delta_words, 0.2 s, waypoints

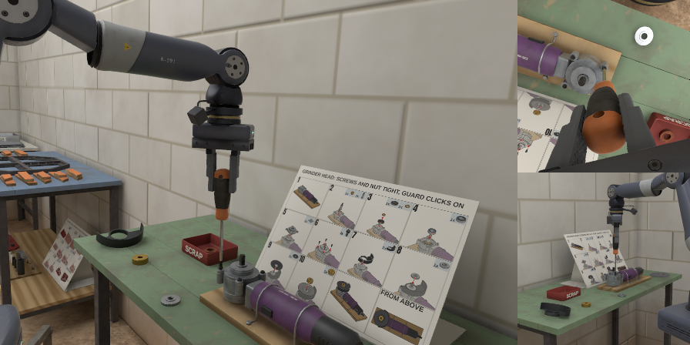R -62 161 750, 2 100 0, -98 2 20, 31. Camera 411, 1 17 98, 100 -6 0

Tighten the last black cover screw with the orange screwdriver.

R left 2 down 3 tipaway 1 cw 29 close 31
